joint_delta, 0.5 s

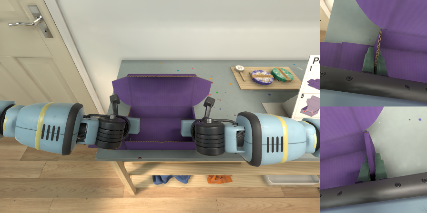R joints 93 35 -97 118 19 -82 94, 518 -122 38, 71 -1 -71, -1 -100 0, 8. L joints 105 33 -112 114 22 -68 98, 539 115 24, 70 -7 -71, -10 -99 0, 3. Torso joints 423. Base. Head 0 50. Camera 182 0 527, 65 0 -76, 0 -100 0

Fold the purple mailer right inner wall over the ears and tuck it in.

R485488482467480520515499 L497496498492500502499501
